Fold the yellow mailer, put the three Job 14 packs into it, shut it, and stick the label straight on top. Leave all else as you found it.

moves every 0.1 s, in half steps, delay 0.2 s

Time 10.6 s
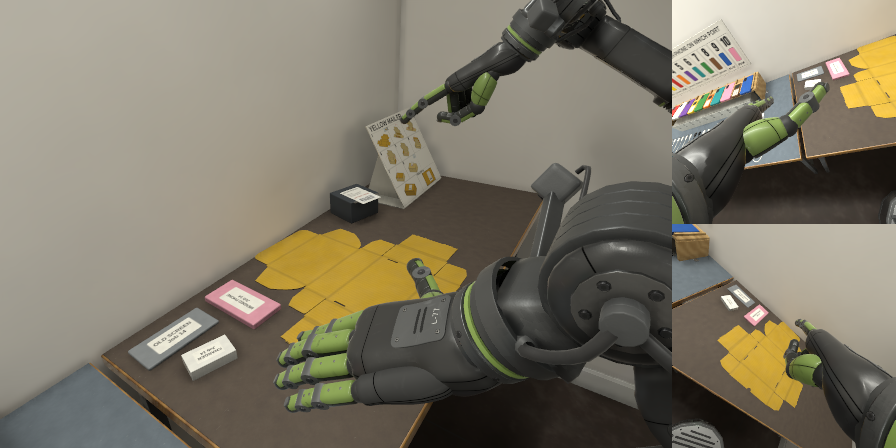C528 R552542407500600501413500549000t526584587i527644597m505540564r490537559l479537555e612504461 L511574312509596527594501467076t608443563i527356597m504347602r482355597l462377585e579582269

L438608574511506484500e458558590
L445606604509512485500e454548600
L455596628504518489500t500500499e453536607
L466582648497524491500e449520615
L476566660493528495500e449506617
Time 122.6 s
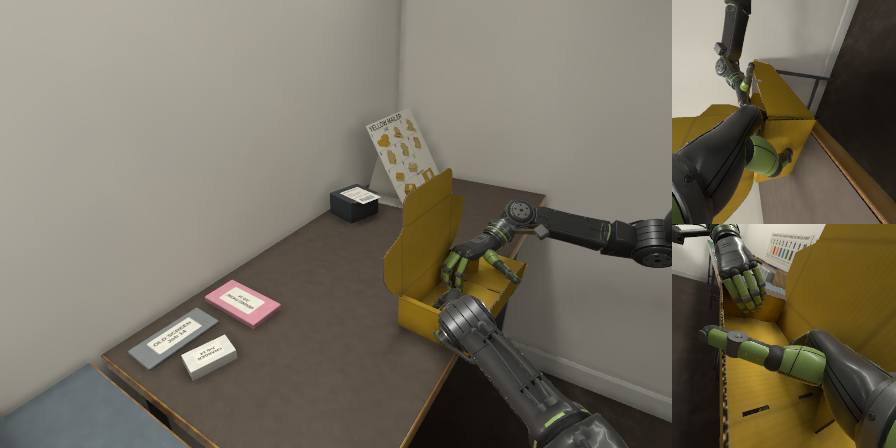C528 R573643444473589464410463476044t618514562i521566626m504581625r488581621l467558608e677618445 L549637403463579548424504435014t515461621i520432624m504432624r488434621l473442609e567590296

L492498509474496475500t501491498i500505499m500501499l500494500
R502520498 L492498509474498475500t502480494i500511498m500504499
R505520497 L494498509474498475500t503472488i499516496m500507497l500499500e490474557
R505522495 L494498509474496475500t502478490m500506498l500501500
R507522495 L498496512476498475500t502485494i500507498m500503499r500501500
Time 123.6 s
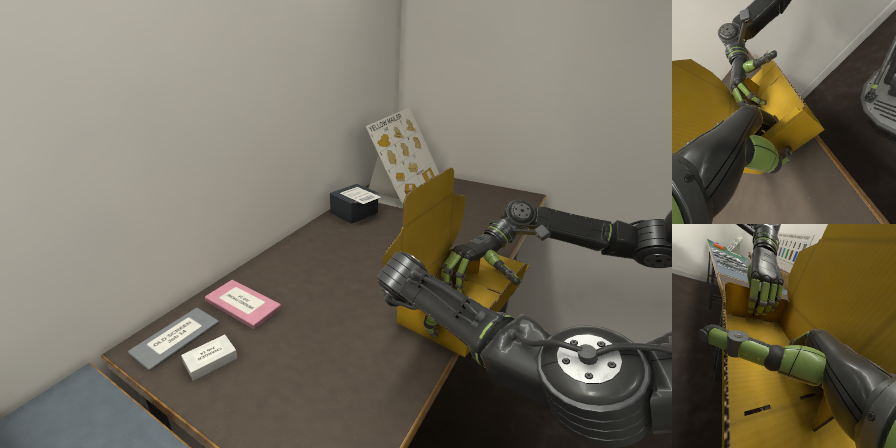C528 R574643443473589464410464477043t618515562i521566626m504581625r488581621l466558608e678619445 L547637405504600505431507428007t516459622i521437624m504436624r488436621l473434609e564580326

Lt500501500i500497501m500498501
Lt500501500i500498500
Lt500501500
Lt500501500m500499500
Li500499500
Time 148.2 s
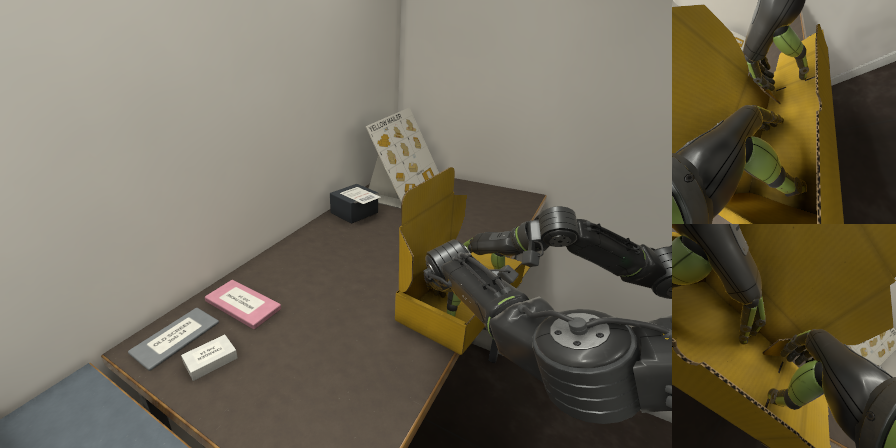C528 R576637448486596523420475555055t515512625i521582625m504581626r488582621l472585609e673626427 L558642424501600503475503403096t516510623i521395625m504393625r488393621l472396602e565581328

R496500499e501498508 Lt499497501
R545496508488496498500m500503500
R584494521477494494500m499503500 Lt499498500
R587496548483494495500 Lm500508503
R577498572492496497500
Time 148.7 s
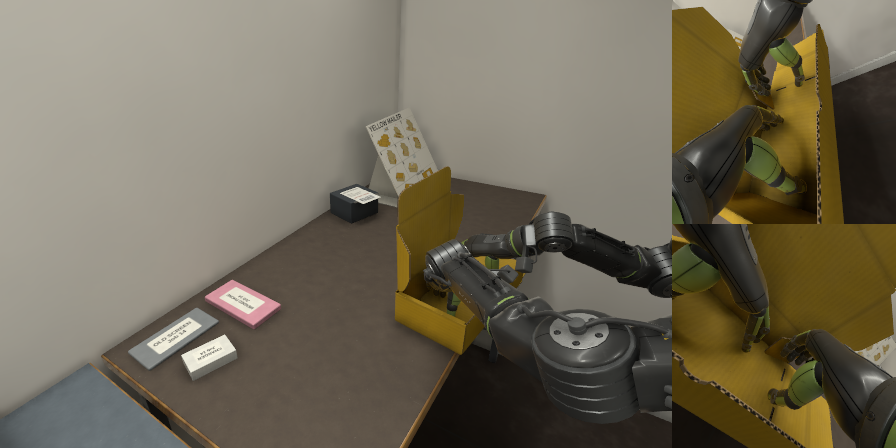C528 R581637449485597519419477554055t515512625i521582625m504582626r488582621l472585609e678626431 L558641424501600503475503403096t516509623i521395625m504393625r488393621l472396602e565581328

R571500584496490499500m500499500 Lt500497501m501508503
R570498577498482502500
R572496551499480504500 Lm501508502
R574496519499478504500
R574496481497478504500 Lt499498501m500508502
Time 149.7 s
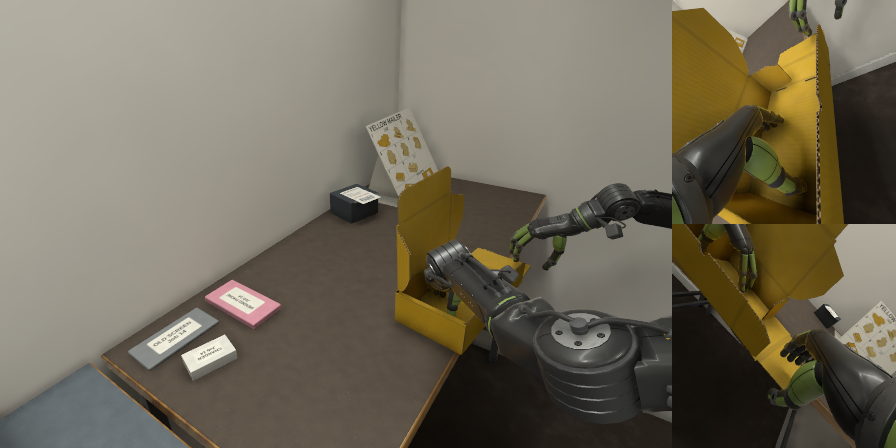C528 R621636457478597507406477527055t515512625i521582625m504582626r488582621l472585609e730604442 L558641424501600503476503403096t515510623i521395625m504393625r488393621l472396602e565581328

R524500447498488502500
R480502454500496500500
R459500458
R460498461 Lt501498501m502509502
R476498475
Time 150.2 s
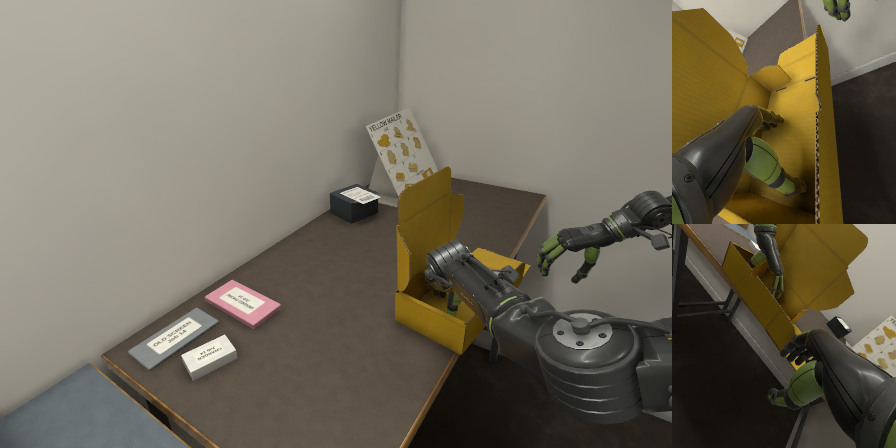C528 R625636443476597505405475518055t515511625i521582625m504582626r488582621l472585609e736602436 L558641424501600503476503403096t515510623i521395625m503393625r488393621l472396602e565581328

hold
Lm501508501
hold
hold
hold
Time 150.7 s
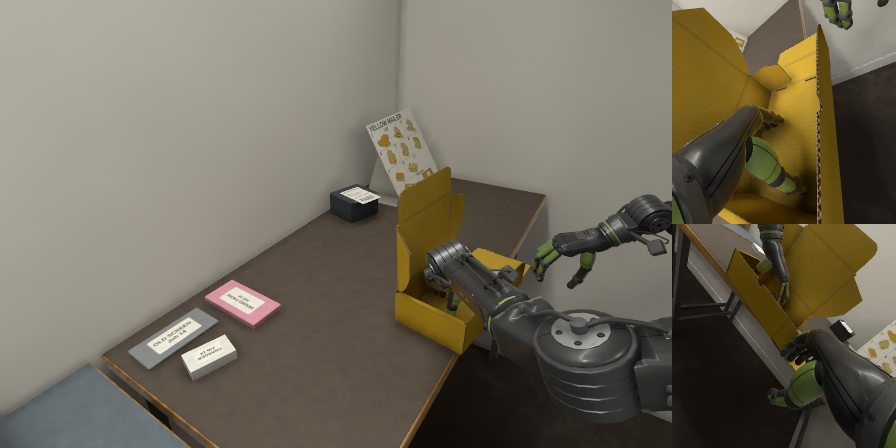C528 R623636440476597505405476518055t515511625i521582625m504582626r488582621l472585609e732606435 L558641425501600503476503403096t515510623i521395625m504394625r488393621l472396602e565581328

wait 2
Lm501509502
Lm501509503
hold
R496498499
R481498515
R462498534498500498500
R452496542498502498500 Lt501499500
R452496540500502498500
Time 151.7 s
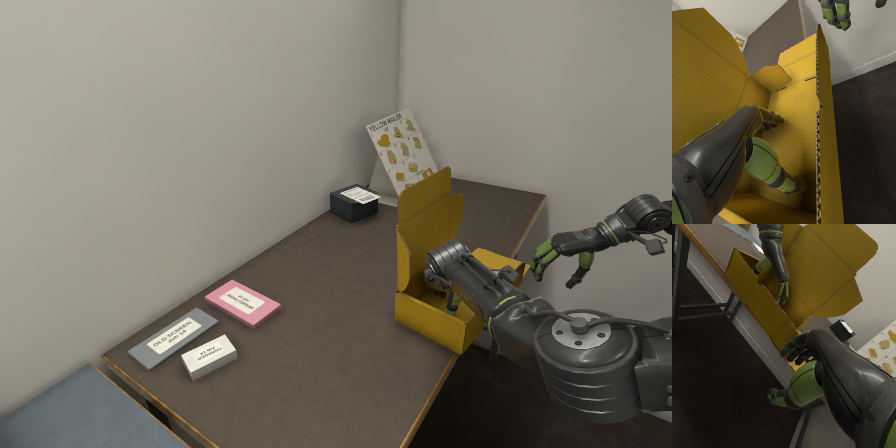C528 R619636444477597504404476518055t515511625i521582625m504582626r488582621l472585609e728607439 L558641424500600503476503403096t515509623i521395625m504393625r488393621l472396602e565581328

R449496526500502498500m500501500
R444496508500502498500 Lm501509502
R438496495500502498500
R437496489500502498500m500502500
R447496478499488496500
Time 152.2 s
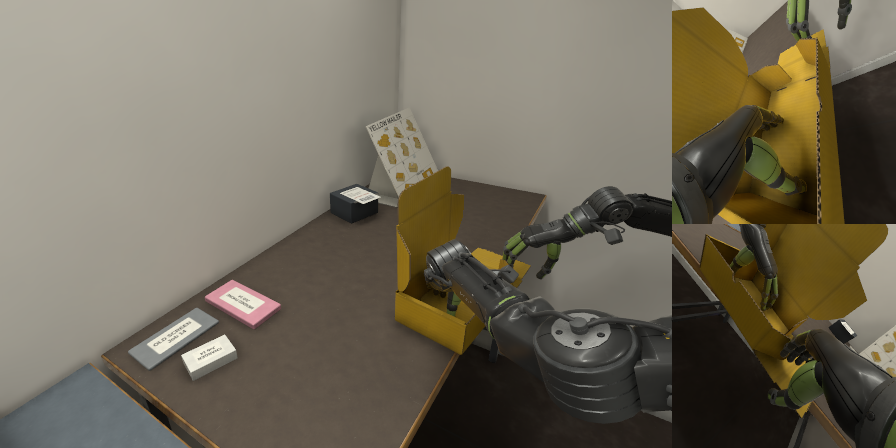C528 R606635449479598504404478519055t515511625i521581625m504581625r488582621l472585609e711613445 L558641424500600503476503403096t516510623i521395625m504393625r488393621l472396602e565581328

R460496471499472494500
R475496471499464496500
R484498475498462498500i500502500m500499500
R491498480500462500500
R493498483500462500500i501502500
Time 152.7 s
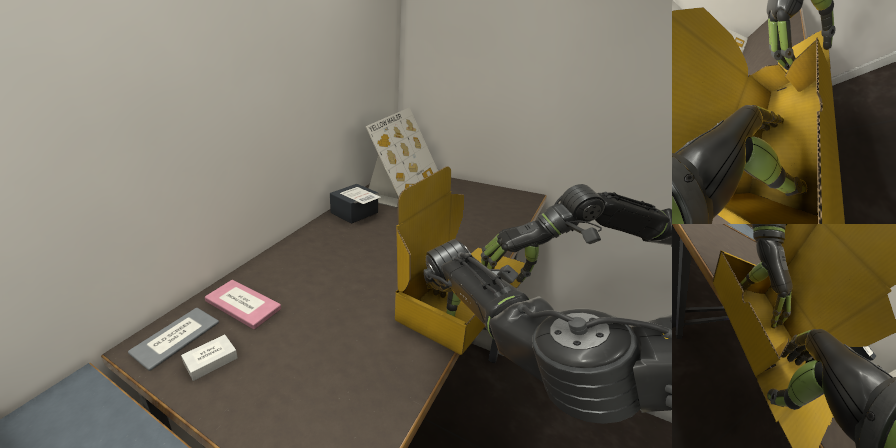C528 R595635444483598500402483500055t515511625i521581625m504582625r488582621l472585609e699612453 L558641425501600503476503403096t516510623i521395625m504394625r488393621l472396602e565581328

R497498483500462500500i501501500
R500498486498462500500
R500498488498462502500 Lt500498500
R500498488500466502500
R503498494500490500500 Lt499497501
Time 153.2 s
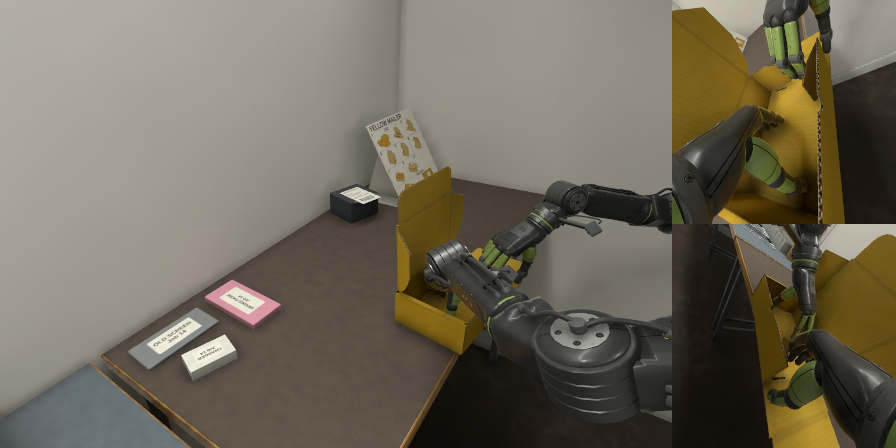C528 R594635439484598493409483462056t515511625i521583625m504582625r488582621l472585609e696605461 L558641425501600503476503403096t516510623i521395625m504394625r488393621l472396602e565581328

R503498505500518500500i500499500 Lm500509502
R504498511500532500500
R504498511500536500500
R502498511500536500500 Lm500508502
R500498510502534498500 Lt499498500
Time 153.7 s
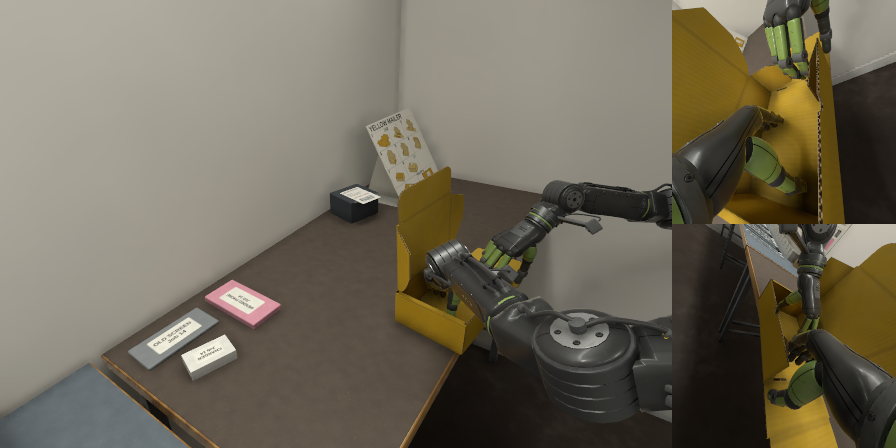C528 R595635440483598494406483471056t515511625i521582625m504582625r488582621l472585609e698606459 L558641425501600503476503403096t515510623i521395625m504394625r488393621l472396602e565581328

R500498510502534498500
R502498511500534500500
R528500523501530506500
R558504539502522513500e588488475
R570506541501502516500 Lt500498501
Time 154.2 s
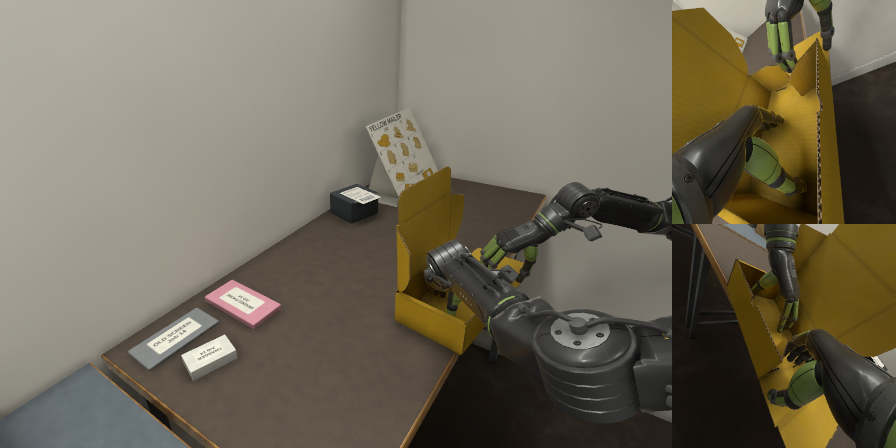C528 R596635444482598500402482502055t515511625i521582625m504582625r488582621l472585609e703611453 L558641425501600503476503403096t515510623i521395625m504394625r488393621l472396602e565581328

R563506531501484518500
R556506526501476518500
R551506523501474518500 Lt500498500
R530502515502484513500 Lm501508503
hold
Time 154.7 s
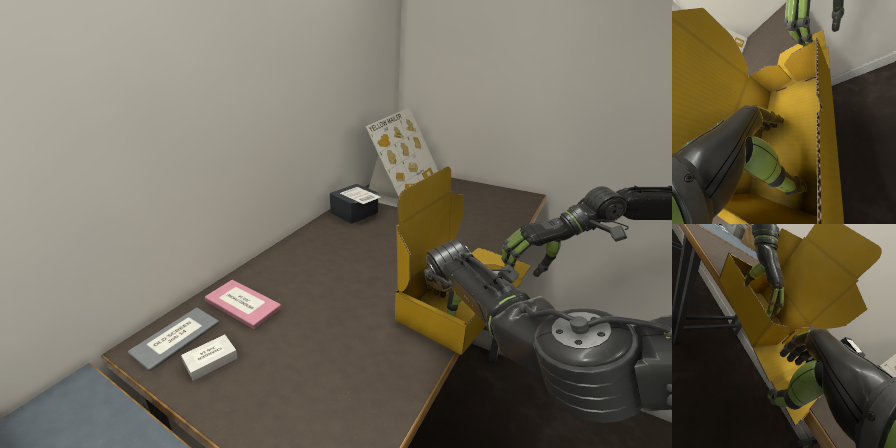C528 R613636453466594498406466495055t515511625i521582625m504582625r488582621l472585609e727588459 L558641425501600503476503403096t515510623i521395625m503394625r488393621l472396602e565581328

R498498500
Lt500499500m501508502
hold
hold
hold
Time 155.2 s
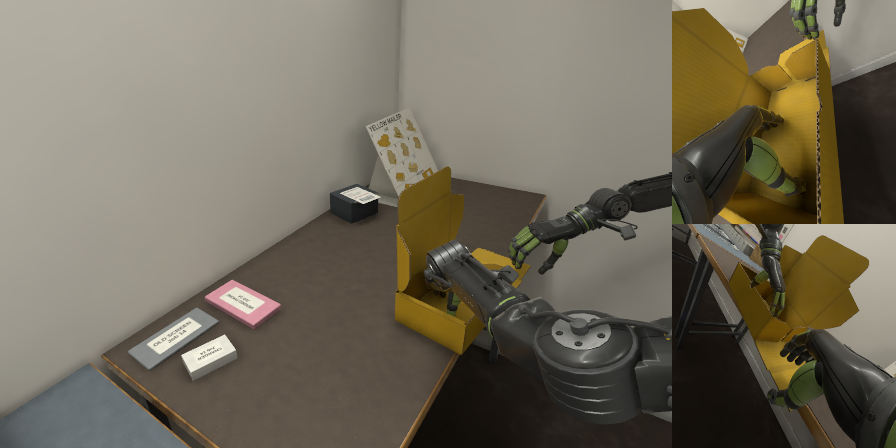C528 R615637455463593497408463491055t515511625i521582625m504582625r488582621l472585609e728584461 L558641424501600503476503403096t515509623i521395625m504394626r488393621l472396602e565581328

hold
Lt501499501
hold
Lm501508501
hold
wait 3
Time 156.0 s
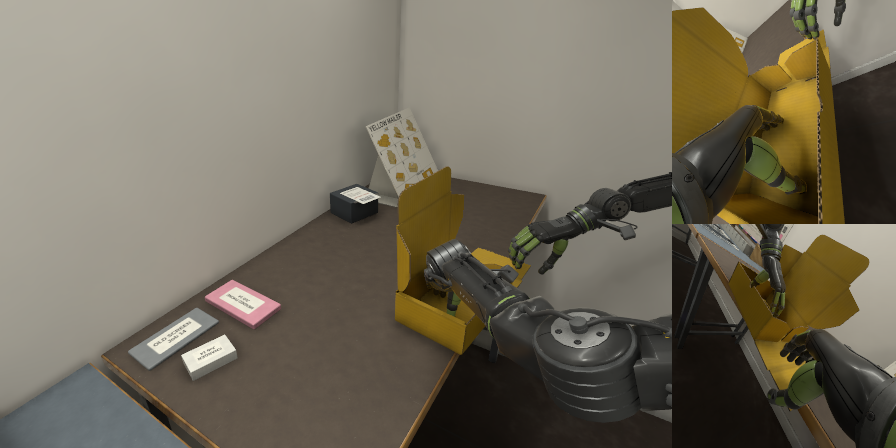C528 R615637455463593497408463491055t515511625i521582625m504582625r488582621l472585609e728584461 L558641425501600503476503403096t515509623i521395625m504394625r488393621l472396602e565581328

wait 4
Lm501507503
hold
hold
hold
Lt500499500
hold
hold
Lm501508502
hold
hold
hold
Lm501508502
Lm501508501
hold
hold
hold
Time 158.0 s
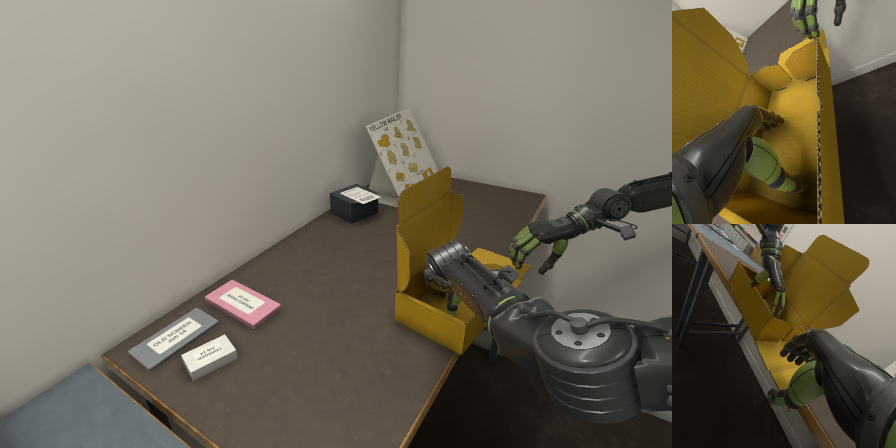C528 R615637455463593497408463491055t515511625i521582625m504582625r488582621l472585609e728584461 L558641424501600503476503403096t516509623i521395625m504393625r488393621l472396602e565581328

Lt500499500
hold
Lm500508502
hold
hold
hold
hold
hold
Lm501508503
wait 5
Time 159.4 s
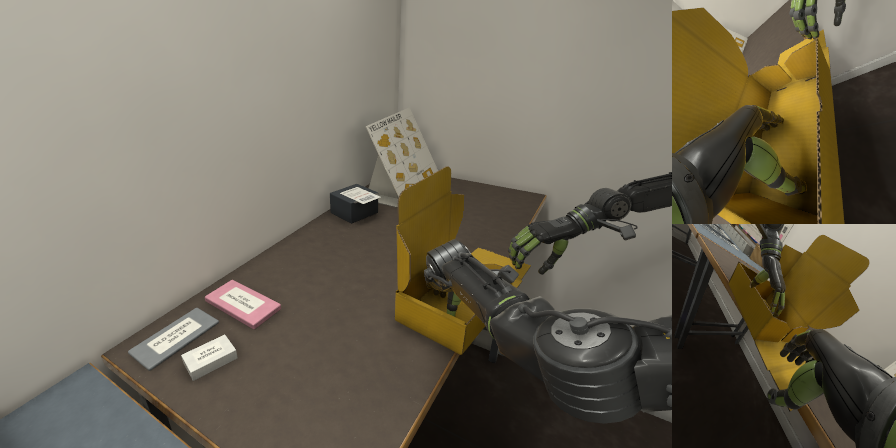C528 R615637455463593497408463491055t515511625i521582625m504582625r488582621l472585609e728584461 L558641425501600503476503403096t515509623i521395625m504394625r488393621l472396602e565581328

hold
Lm501508502
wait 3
Lt501498500
hold
R501500496500496502500t500508500i500492500m500495500r500492500l500492500
R504502490497492504500t500511500i500490500r500490500l500489500
R507504483497488506500i500495500m500495500r500495500l500495500 Lm501508501
R507504481499486508500t500504500i500495500m500495500r500496500l500496500
R507506485499488508500t500502500m500495500e445404561
R511506486498486510500t501506498i500495499m500498499e447424546
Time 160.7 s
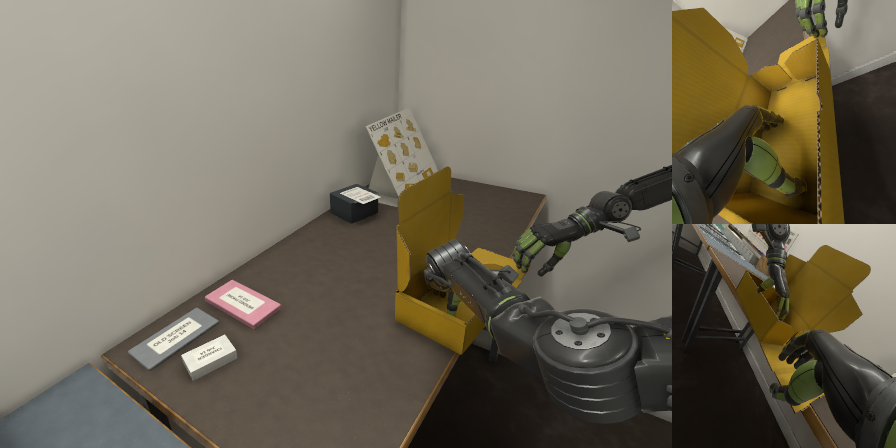C528 R616638452459591492410459484038t515522625i521574625m504576625r488574621l472576609e724572469 L558641424501600503476503403096t516509622i521395625m504393625r488393621l472396602e565581328

R516506480496480511500t500501500i500499500m500498500
R519508471494476511500
R522512465494474513500
R523514461493470515500m500499500 Lm500509503
R518522465495478519500 Lt500499501
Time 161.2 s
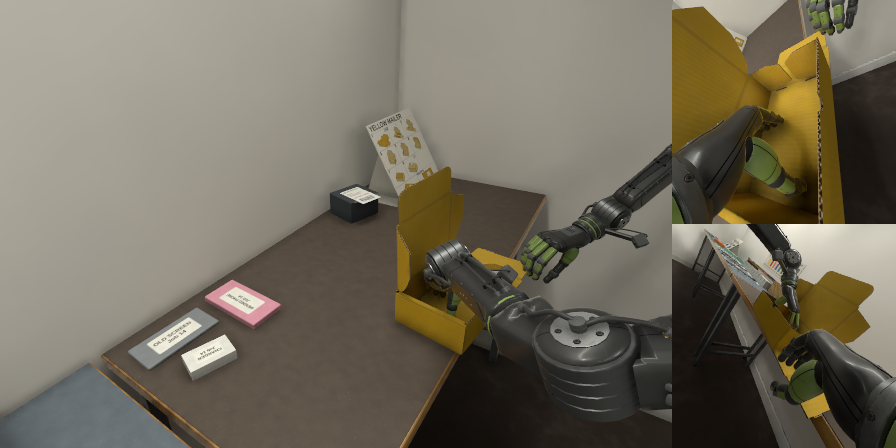C528 R620640446452585480420448470034t515523625i521571625m504572625r488572621l472574609e717563475 L558641424501600503476503403096t516509622i521395625m504393625r488393621l472396602e565581328

R510534475492490521500
R503544482492504525500
R498552489491516527500
R493556493489520527500 Lt500498500
R490554496489522529500
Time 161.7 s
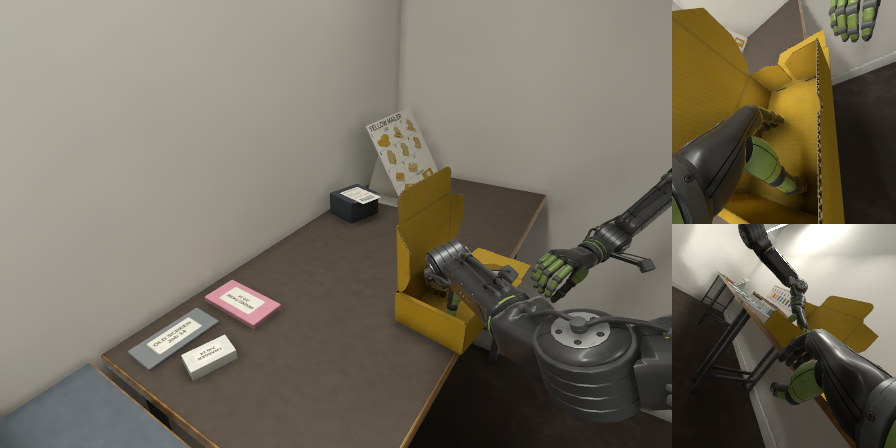C528 R622651439433569473436428472034t515522625i521571625m504571625r488572621l472574609e718579469 L558641425501600503476503403096t515509623i521395625m504394625r488393621l472396602e565581328

R489554494489522529500
R489554494491522527500
R481538503495520519500
R473516514497518508500
R466500520500516500500 Lm501508502
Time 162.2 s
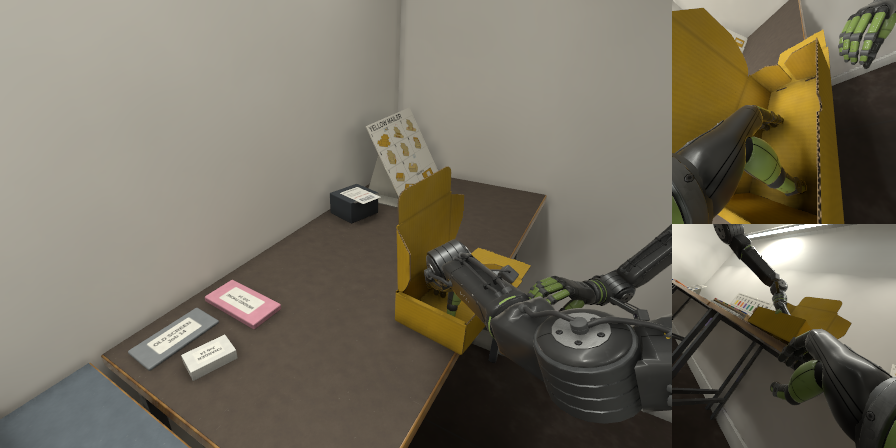C528 R618663439416550481451413489034t515522625i521571625m504571625r488572621l472574609e717603454 L558641424501600503476503403096t515509623i521395625m504393625r488393621l472396602e565581328

R466498522500516498500
R466498522500516498500
R466498522500514500500
R482478523500510500500
R504454525
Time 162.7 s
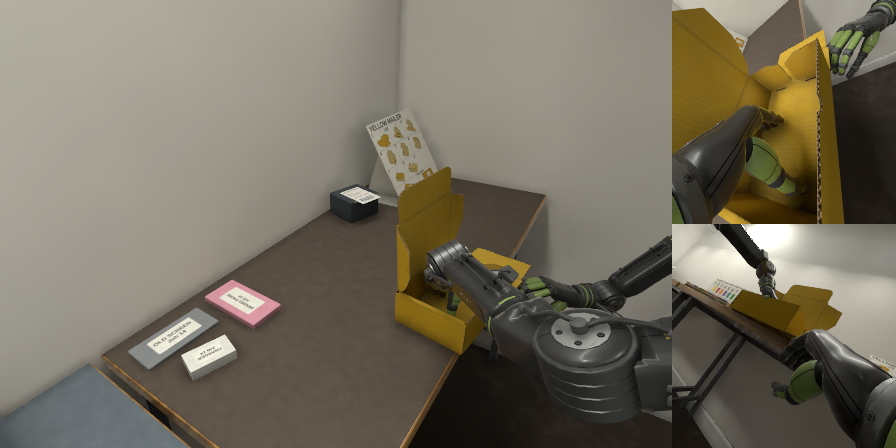C528 R608662447413550494450413498034t515522625i521571625m504571625r488572621l472574609e714608450 L558641424501600503476503403096t515509623i521395625m504394625r488393621l472396602e565581328

R512440524500502498500
R504436521500500498500
R493434519500498498500m500502500
R482434519
R475436516500496500500
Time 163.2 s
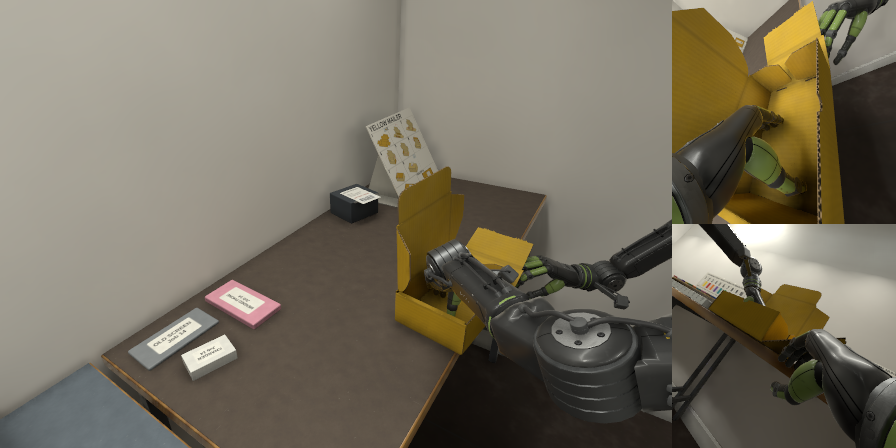C528 R609648453414551495449414498033t515522625i521571625m504570625r488572621l472574609e720598457 L558641425501600503476503403096t515509623i521395625m504394625r488393621l472396602e565581328

R472440511m500502500
R468440509502496502500i500501500
R464440506501494504500m500499500 Lm500508502
R462448497500494502500i500502500m500499500 Lm501508502
R460460485500494500500i500503500 Lm501508501
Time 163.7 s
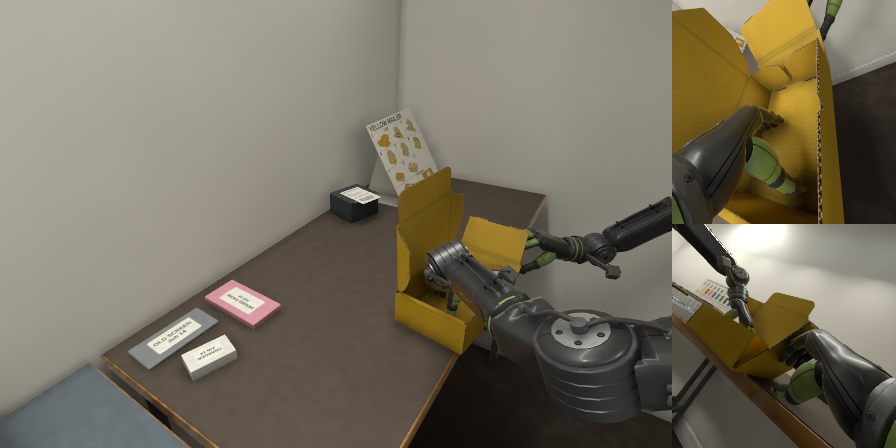C528 R601630456414550491450413495033t515522625i521569625m504572625r488572621l472574609e719591463 L558641425501600503476503403096t515509623i521395625m504394625r488393621l472396602e565581328

R459470479501492496500
R457476476501490492500
R457484476502486486500i500503501
R462494475504480478500
R469498480508478475500i500505501
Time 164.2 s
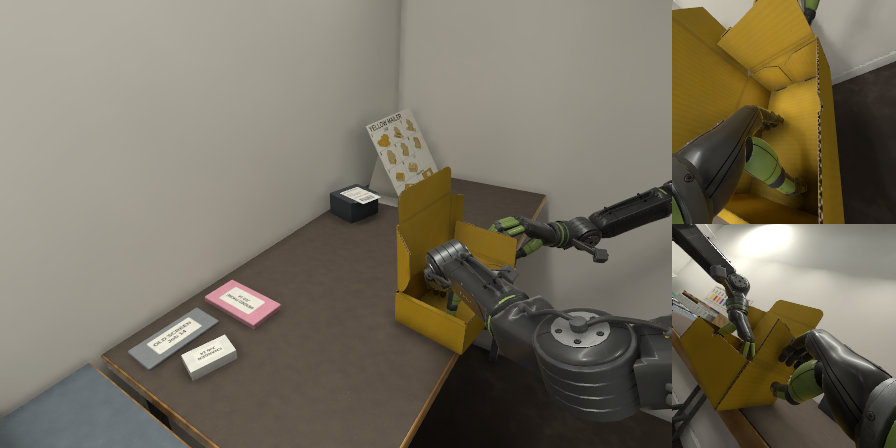C528 R591624451418555484446417490033t515522625i521569625m504571625r488572621l472574609e712590467 L558641425501600503476503403096t515510623i521395625m504394625r488393621l472396602e565581328

R478502488511476473500
R487504496511476473500i501504501 Lm501508503
R488502500511476473500
R488502500509476473500e453448526
R488502498509476473500e452456520
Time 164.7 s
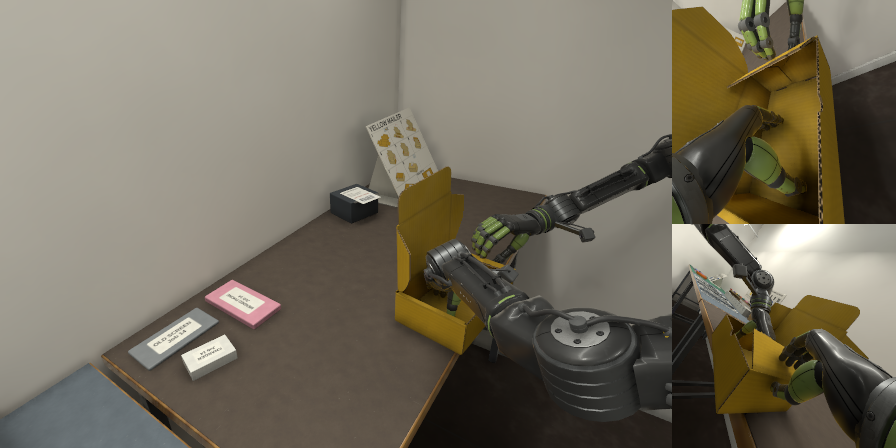C528 R586625448438575474432433469035t515522625i521574626m504571625r488572621l472574609e698575478 L558641425501600503476503403096t516509623i521395625m504394625r488393621l472396602e565581328

R489506496513478474500i500499500
R489508494514478476500 Lm500508502
R491510494516478476500i500497499
R491510494519478475500m500502501
R491510494519478475500
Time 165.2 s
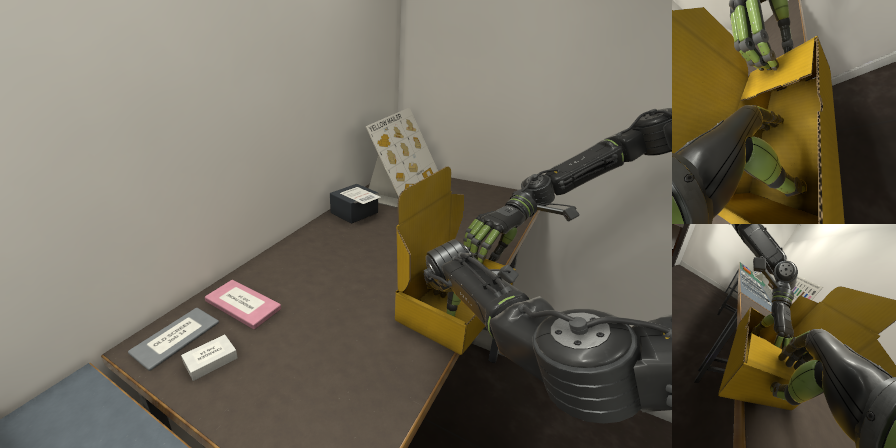C528 R584627448463589474428455447034t515522625i521573626m504571624r488572621l472574609e684564482 L558641425501600503476503403096t516509623i521395625m504394625r488393621l472396602e565581328

R491510494516478476500m500501501
R494508497511484484500
R498504498505494493500t501500499
R500502498
Rm501500501
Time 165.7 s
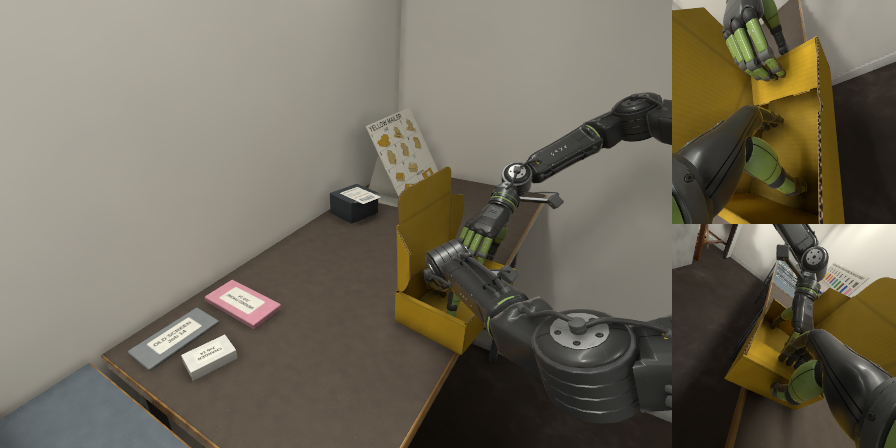C528 R583629448482596481431474432035t515522625i521571625m504572625r488572621l472574609e673556482 L558641425501600503475503403096t516509623i521395625m504394625r488393621l472396602e565581328

Rm501499501
Rt500502500i500499500m500499500r500495500l500495500
Rt500507499i500497499m500498499
hold
Rr500498500
Rr500499500
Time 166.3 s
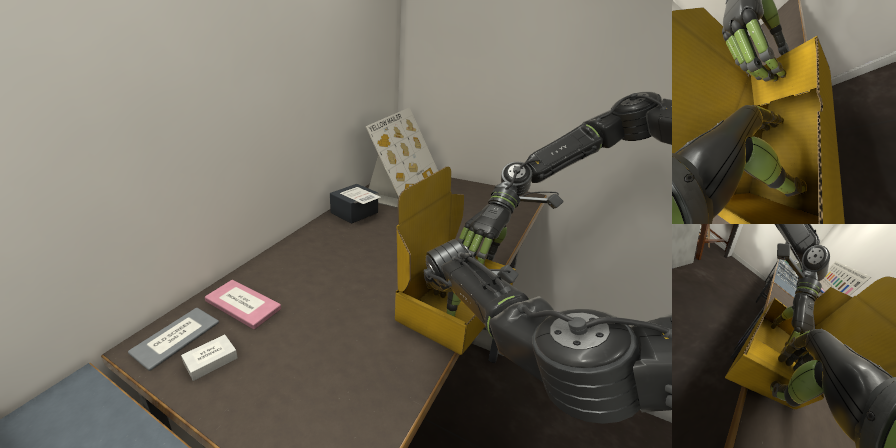C528 R583629448482597481431474432032t515524624i521569625m504573625r488568621l472569609e673556482 L558641425501600503475503403096t516510623i521395625m504394625r488393621l472396602e565581328

hold
Rm500497499
R498500498500500500500l500499500
hold
hold
Rm500498500 Lm500507503
hold
Lm500507502
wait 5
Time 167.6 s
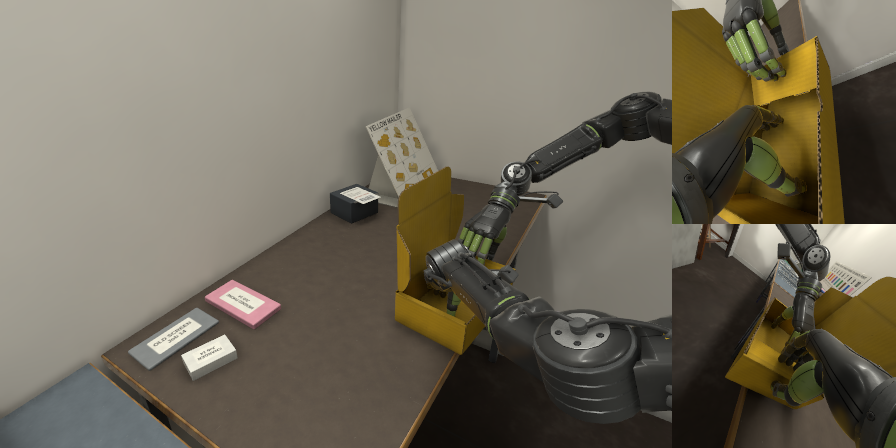C528 R583629448482597481432474432032t515524624i521569624m504572625r488568622l472568609e672556482 L558641425501600503476503403096t515509623i521395625m504394625r488393621l472396602e565581328

hold
Lm501507502
hold
hold
hold
hold
Lt499497501m500506502
hold
hold
hold
Lt500498500
hold
hold
Lt500499500
Lm501507501
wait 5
Lt499498500
Lm500507502
Lm500507503
hold
hold
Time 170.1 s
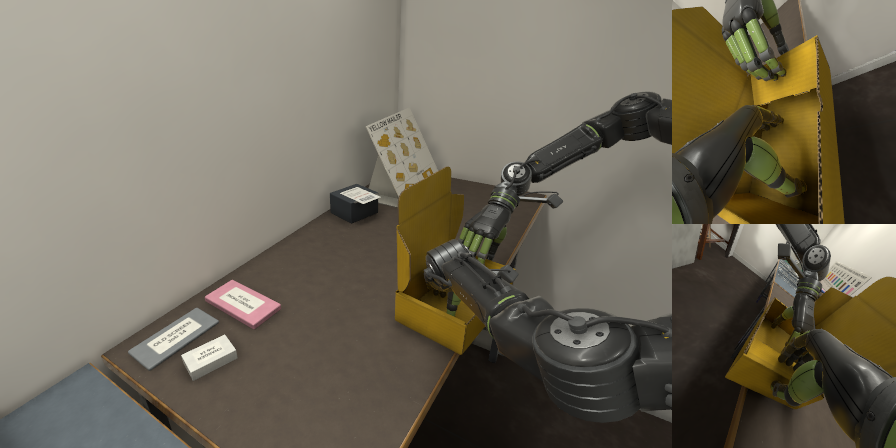C528 R583629448482597482432474432032t515524624i521569624m504572625r488568622l472568609e672556482 L558641424501600503476503403096t515509622i521395625m504393625r488393621l472396602e565581328

hold
Rr500498499
Ri500499501
hold
Rr500499500
R500502498502500500500t500506500i500498500m500497500
R498504502513500508500
R495504505521500518500t500506499
R494506509527500521500 Lt500499500
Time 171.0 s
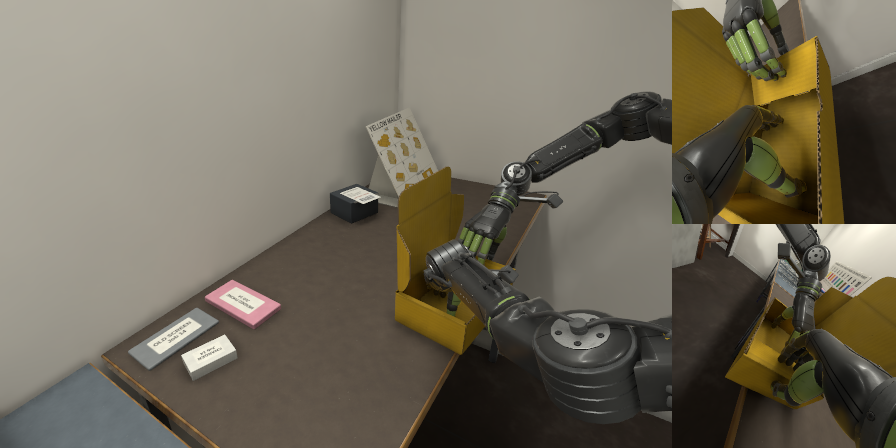C528 R583630448481597483432475431031t516525624i521569625m504572625r488567621l472568609e673556482 L558641424501600503476503403096t515509622i521395625m504393625r488393621l472396602e565581328

R492506511529500521500t499504499i499496499m500499500
R492508511531498522500
R492508511530498524500t499501500 Lm501508502
R494508511528500523500
R494508511529500521500
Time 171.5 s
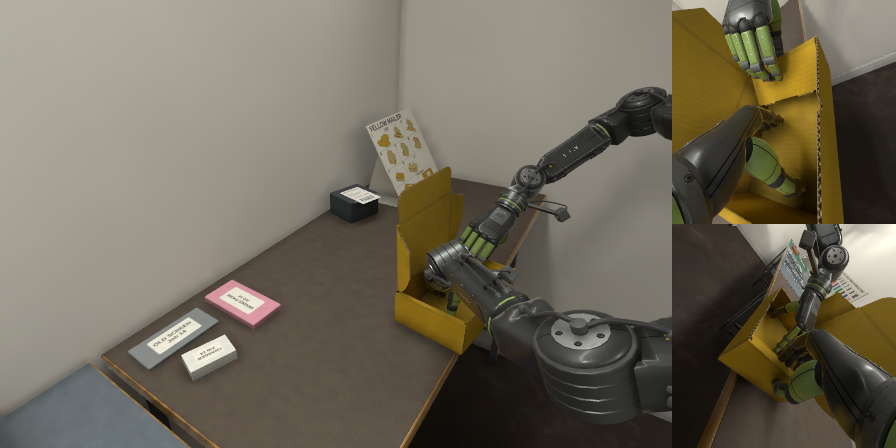C528 R581631451463593507437481424027t516528624i521570625m504570625r488567621l472568609e675553483 L558641424501600503476503403096t515509622i521395625m504393625r488393621l472396602e565581328

R494508509529500521500t500502499i500496499
R494508511529498521500l500499500
R496510513529498521500t500501500e476480496
R496510513529500521500e482496497
R496510513531500522500t500501500m500499499e486512498
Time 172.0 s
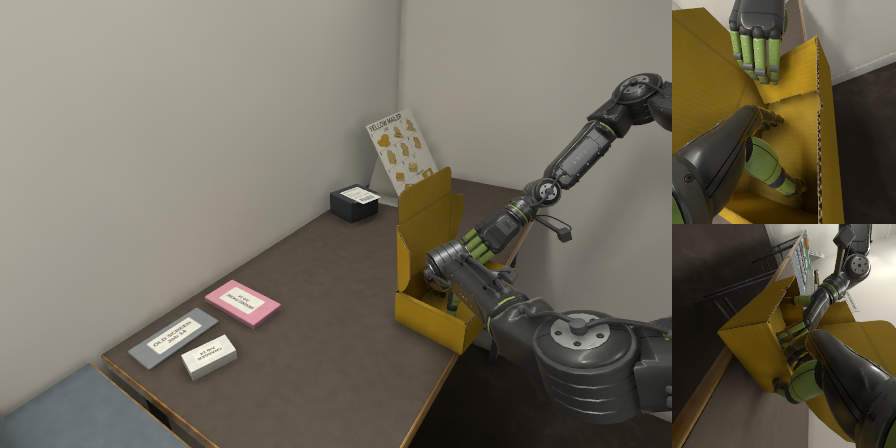C528 R578632455443576531442490419026t515530623i521571625m504570625r488567621l472568609e669546482 L558641424501600503476503403096t516509622i521395625m504393625r488393621l472396602e565580328

R498510512529500521500t500505499i500493499m500497499l500498500e492522499 Lm500508502
R499506508518500513500t500506499i500492499e496518499
Rt500506499i500491499m500497500
Rt501506499i500491499m500497500l500499500
R502500502500502500500t501506498i500491498m500497499r500499500l500498500
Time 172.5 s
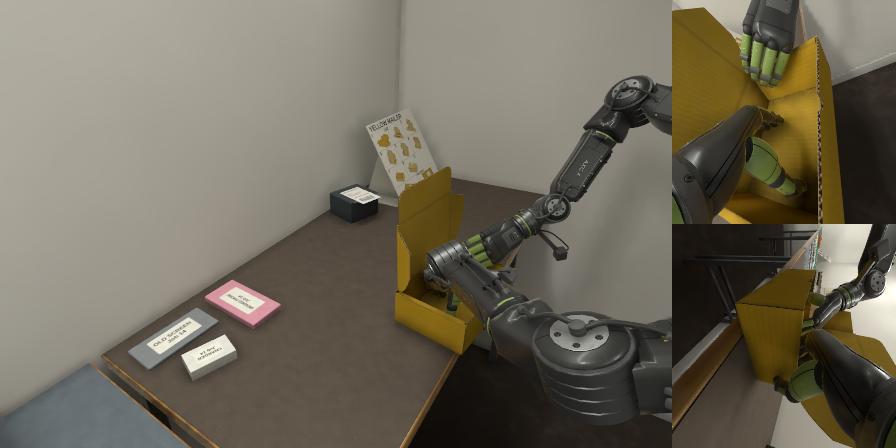C528 R577634457433561543444497417019t515534622i521569625m504567624r488567621l472566610e667548481 L558641424501600503475503403096t516509622i521395625m504393625r488393621l472396602e565581328

Rt501507498i499490498m500497499
Rt501508497i499489497m500497499l500497500
Ri499488497m500497500r500499500 Lm500509502
Rt501509497i500487497r500499500
Rt501510497i500486497m500497500
Rt501512496m500497499r500499500
Rt501514495i499485496m500496499r500498500l501499500
